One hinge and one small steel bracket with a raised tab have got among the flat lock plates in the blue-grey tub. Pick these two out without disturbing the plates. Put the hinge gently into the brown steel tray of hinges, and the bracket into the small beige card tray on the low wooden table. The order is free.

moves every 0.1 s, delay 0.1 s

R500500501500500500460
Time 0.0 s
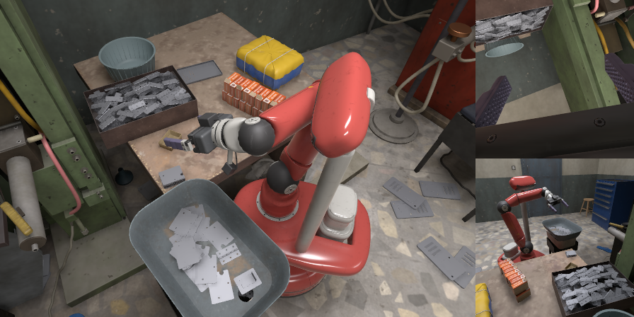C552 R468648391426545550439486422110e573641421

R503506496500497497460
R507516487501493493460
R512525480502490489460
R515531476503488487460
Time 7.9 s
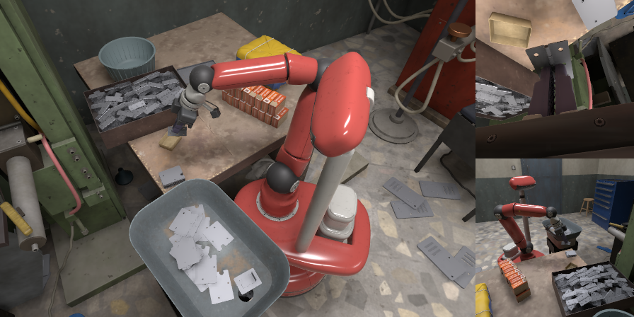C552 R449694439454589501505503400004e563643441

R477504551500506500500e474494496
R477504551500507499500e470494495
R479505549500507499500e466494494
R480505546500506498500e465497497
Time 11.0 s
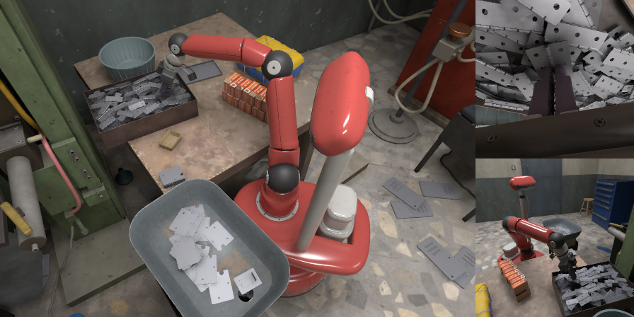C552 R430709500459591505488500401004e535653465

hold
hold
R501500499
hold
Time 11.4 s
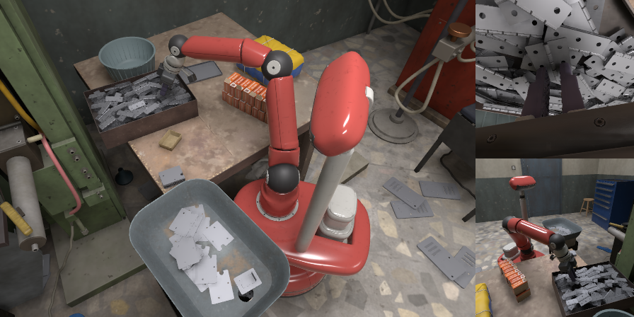C552 R430710500459591505488500401014e535653466

hold
hold
R501489497500498501500e500497496
R503481491500496501506
R508477477500492503500
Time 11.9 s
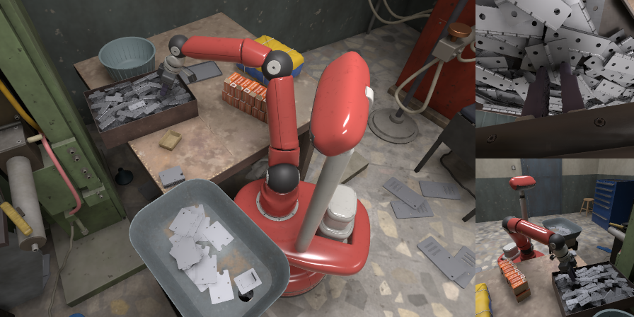C552 R430708499459591504490499401014e535652464

R513479462500487504500
R518483451500483504500
R519487446500481503500
R520491444499481502500
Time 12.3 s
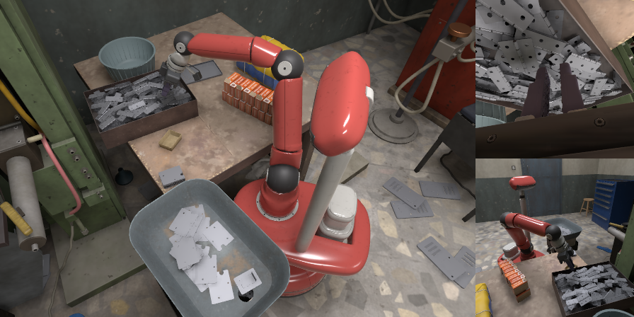C552 R434701486455589497505499400016e543649459

R521492444499481501500
R521494444499480501500
R522495444500480500500
R522496443500481500500
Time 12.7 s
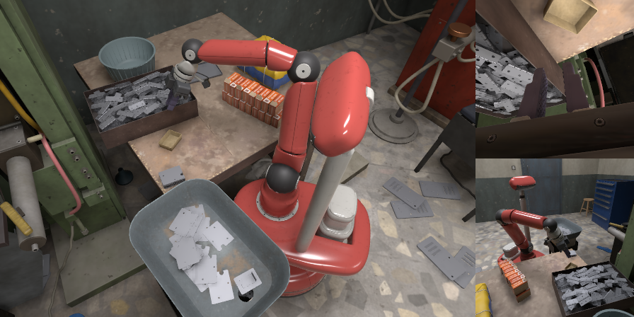C552 R444697461456588483536500407020e556647454

R522496443500481499500
R523496444500481499500
R523496444500480499500e509507511
R523496445500481499500e505507512
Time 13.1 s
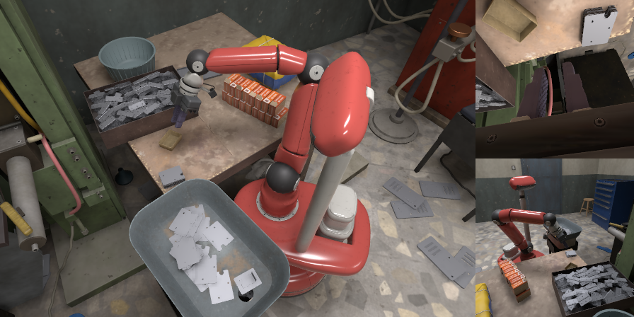C552 R453696437463589473559500419020e562649455

R523497445500481499500
R523497444500481499500
R523497445500480499500
R524496446500480499500
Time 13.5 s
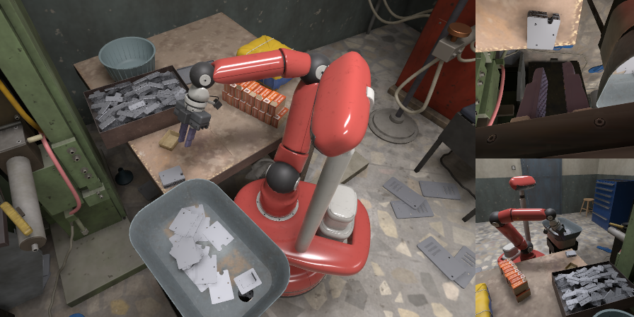C552 R462695414472589465579500438020e562650458

R524496446500481499500
R525496447500481500500e486499503
R526497447500481500500e483498502
R527496448500481500500e482497499
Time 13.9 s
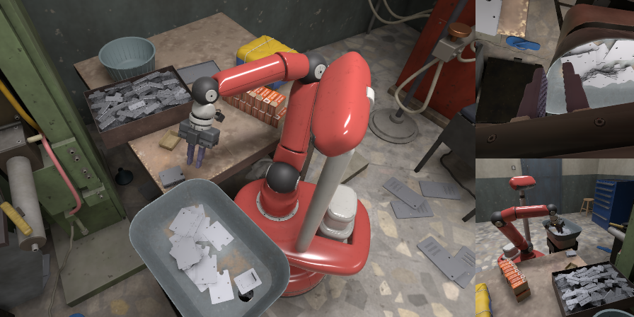C552 R471694395482590460591500459020e558650458

R527496448500481500500
R529496449499481500500
R531496451499481500500
R533497452499481500500
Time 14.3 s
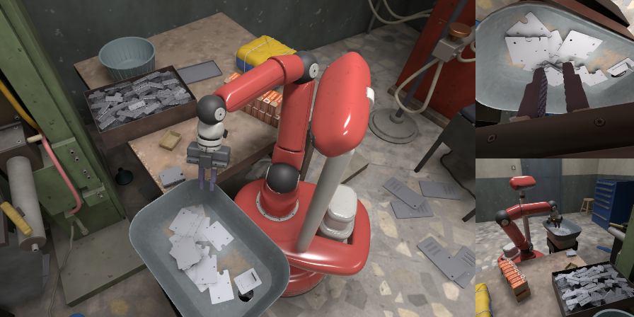C552 R484692371495590457599500489020e549647455

R534499453499481500500
R533505454499481499500e480492483
R532510454499482499500e479491479
R529516455499482500500
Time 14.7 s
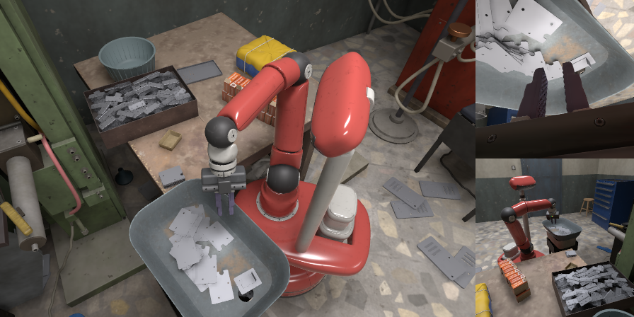C552 R497693353506590456599500513020e544644450

R527520457499482500500
R522521463499484500500
R518520469499486500500
R513517476499489500500
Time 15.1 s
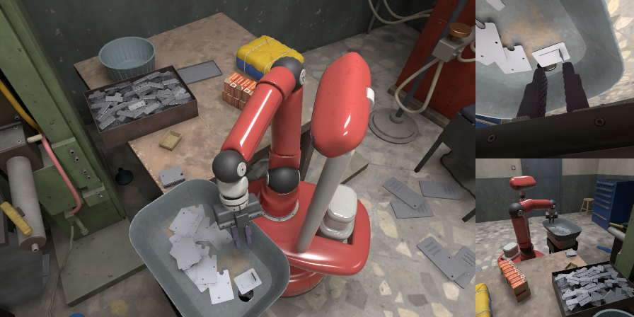C552 R509702334518590459592500540020e537639434

R509513482499492499500
R505507491499496500500
hold
R501499501
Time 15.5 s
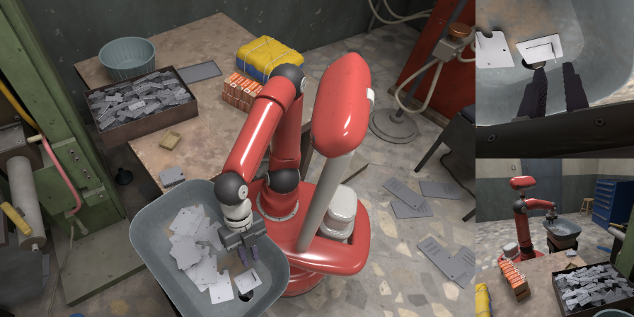C552 R512706327522589461587500549020e536638428

hold
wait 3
R499499502
hold
hold
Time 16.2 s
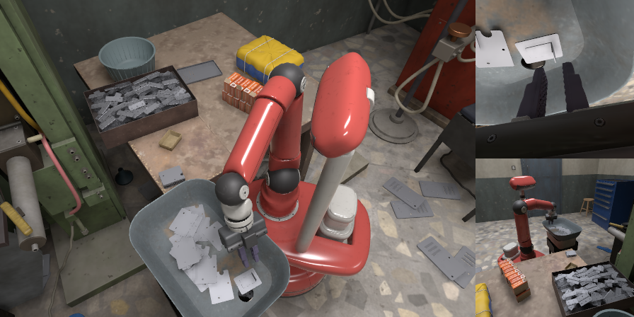C552 R512706328522589460588500548020e536638428

R501500500
hold
R502505498
R504514494
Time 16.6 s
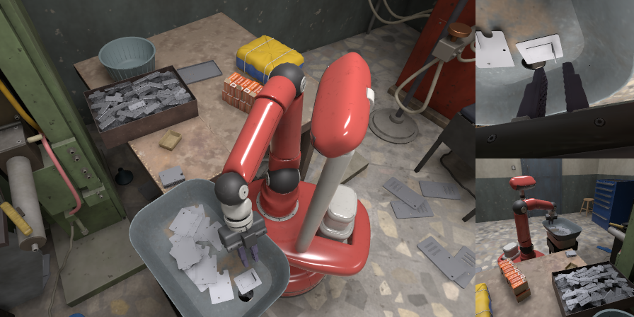C552 R512706327522589460588500548020e536638428

R505522491
R505524490499500500500
R505521491
R504516493
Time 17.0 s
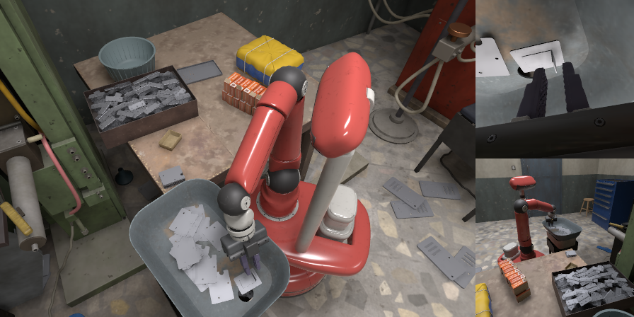C552 R514715323522589460587500549020e537637422

R503510496
R501504498
hold
hold
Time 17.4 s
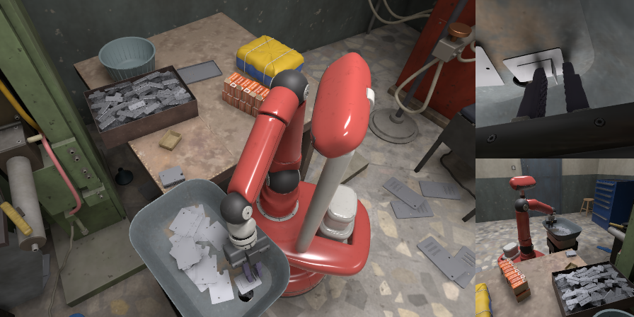C552 R515719322522589460587500548020e537637420

R500499501500500500480
hold
hold
hold
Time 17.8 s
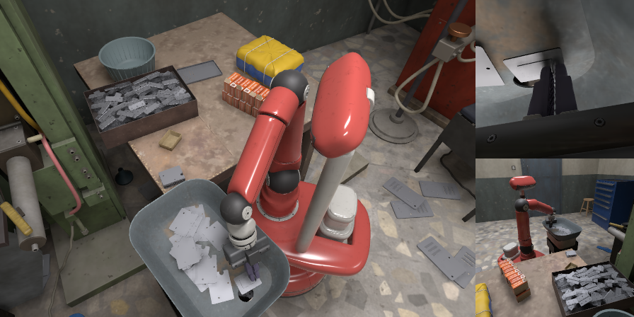C552 R515719322522589460587500548001e537637419

R501495501
R501486501
R500476500
R500471500
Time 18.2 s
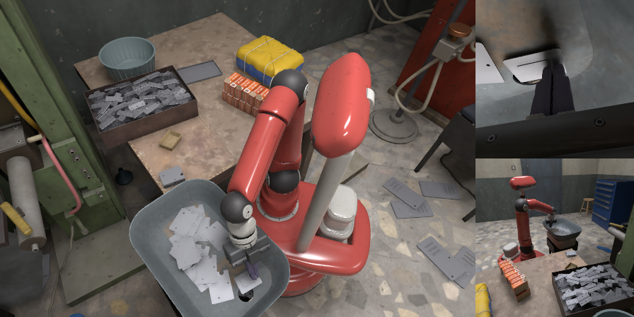C552 R515716322522589460588500548000e537637421

R500476500e497501507
R501487501
hold
hold
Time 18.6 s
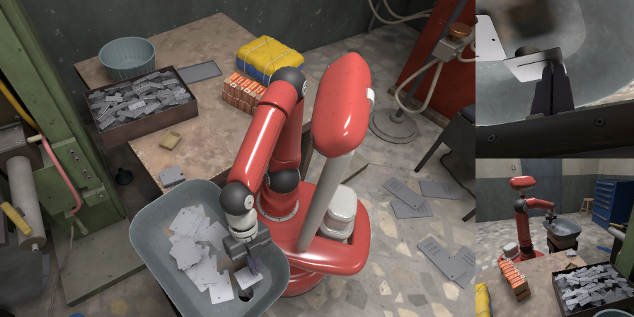C552 R515708322522589460587500548000e536637424

R500499500
hold
hold
hold
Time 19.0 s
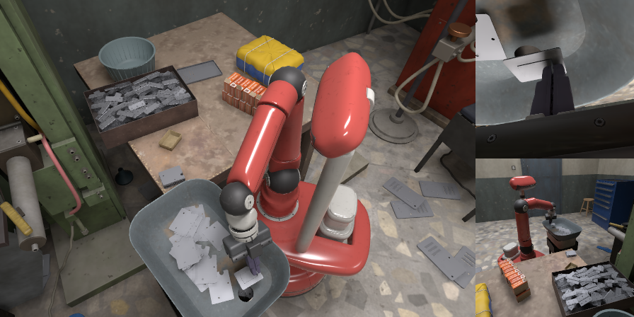C552 R515708322522589460587500548000e536637424

hold
hold
hold
R495490509500506500500
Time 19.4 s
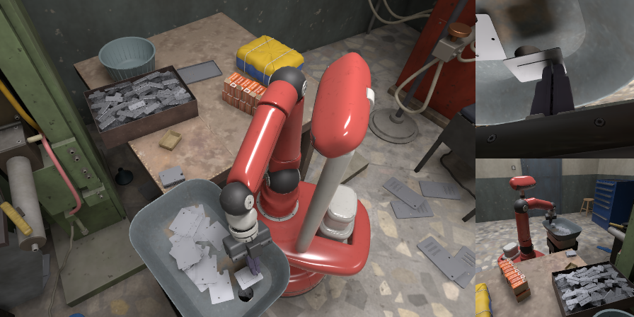C552 R515708322522589460587500548000e536637424

R489480518500512500500
R484475526499517500500
R481478530500519500500
R478482534500520500500
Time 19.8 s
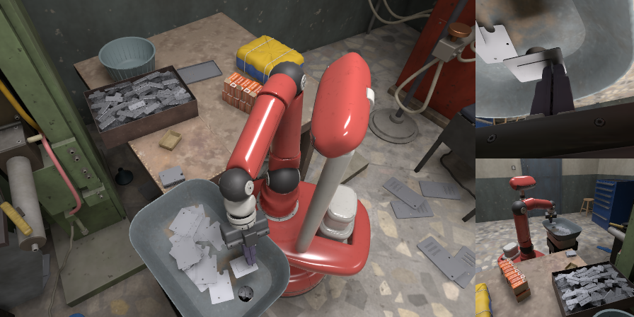C552 R511702328516589457594500535000e537639432

R477485536500521500500
R476489537500521500500
R476491537501520500500e515508523
R475493537501520500500e516508520
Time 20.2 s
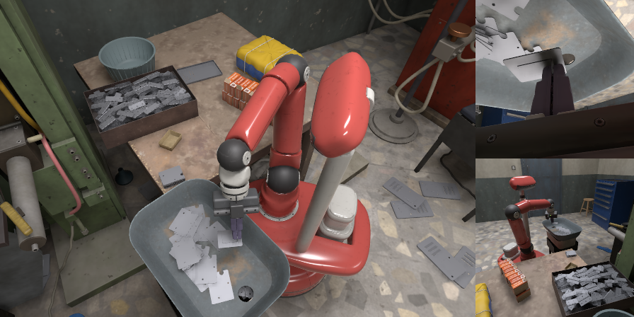C552 R500695344501589454600500502000e544643448

R475495538500520500500e518508517
R475496539500521500500e521508514
R476496539500520500500
R476496539501520501500
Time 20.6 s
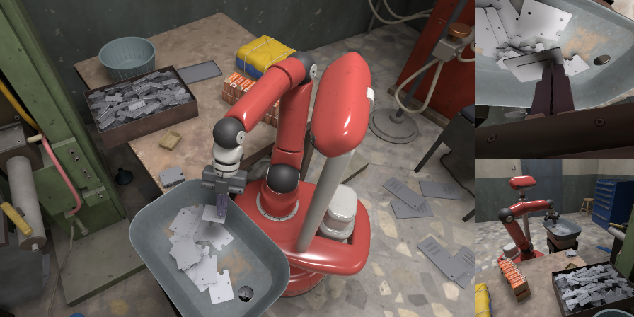C552 R490693358489589455597500477000e550646453

R476496540501521500500
R477496540500521500500
R478496540500520500500
R479496541500520501500e517503499
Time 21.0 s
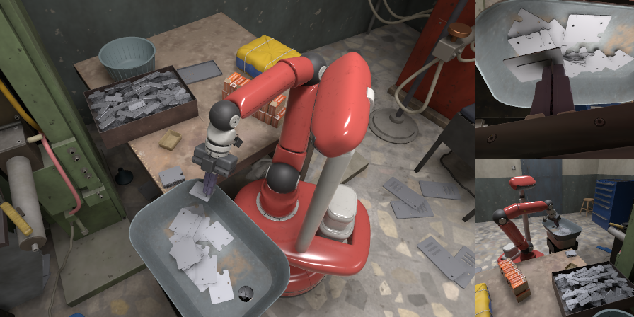C552 R479691376475589461584500446000e561648455

R479495541501521501500e515502497
R480495542500521500500
R481496542500520500500
R481497543500520500500
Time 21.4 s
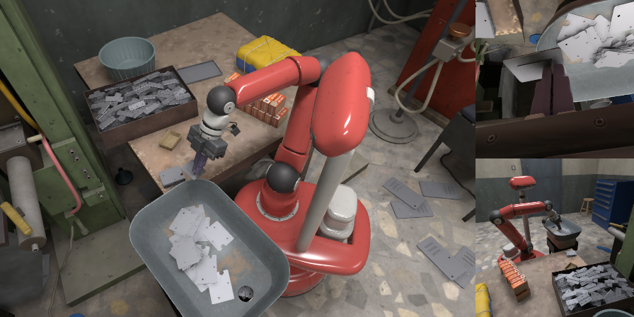C552 R472690391466589469568500426000e566649454

R481499542501521500500
R481503542501521500500
R482507541500520500500
R482511542500520500500e500495487
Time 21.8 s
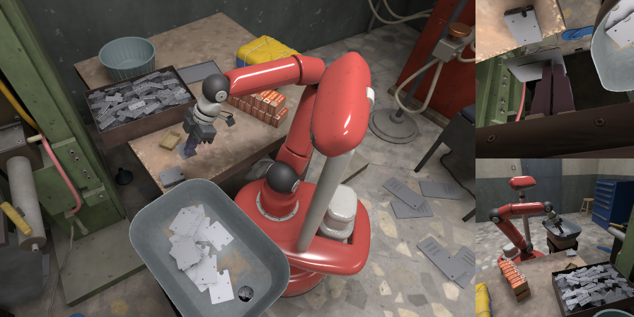C552 R463690411458589482540500408000e570647447

R482514540500521500500e497494486
R482517539501521501500e495492483
R482518538501520501500
R483520538500520501500
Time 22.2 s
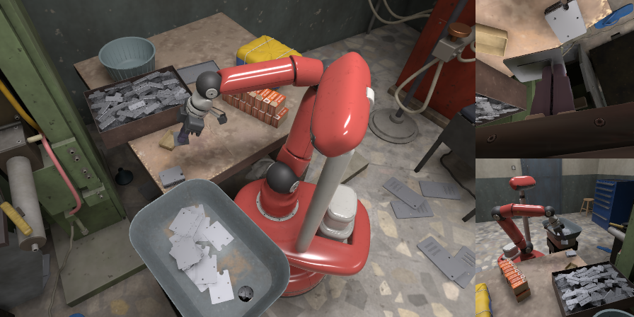C552 R455697427454589495511500401000e567644440

R484522536500521501500
R484523535501521501500
R484524535501520500500
R485525534500520500500
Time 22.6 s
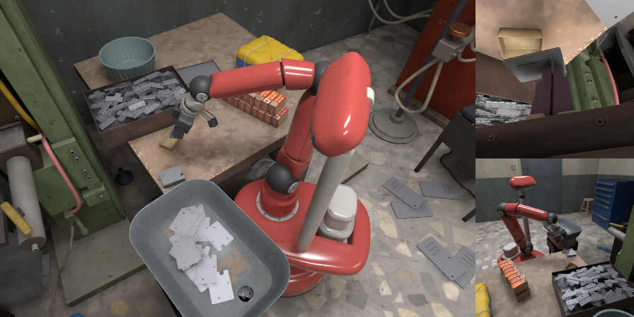C552 R449705441454588507485500401000e562640433

R487524531500519500500
R489520525500516500500
R492515520500512499500
R496507512500507500500
